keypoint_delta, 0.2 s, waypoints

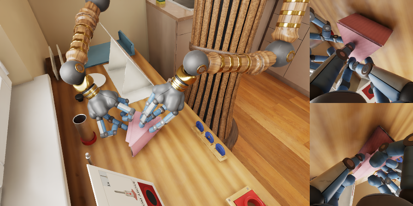R -143 591 486, 53 83 -18, 79 -56 -26, 16, tips 0 -1 179, 35 0 132, 0 35 132, -34 0 132. L -40 560 485, -57 80 -17, 60 55 59, 0, tips 0 -27 161, 30 -5 189, -1 -35 190, -30 -4 189. Base. Camera 646, -3 69 72, 100 4 0

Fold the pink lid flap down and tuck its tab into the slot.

R505502500497503501504498498t500498500i500500500m500500500r500500500 L498504501503501500503502500t500499499i499508500m500501500r502500499 B500500500
